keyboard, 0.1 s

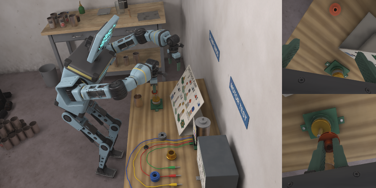R -32 1100 1457, -1 100 -1, 0 -1 -100, 15. L 129 1044 1661, 0 100 0, 43 0 -90, 110. Base. Camera 1256, -7 61 79, 99 12 0

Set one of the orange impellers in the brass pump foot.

R> d2 f3 w5 x15
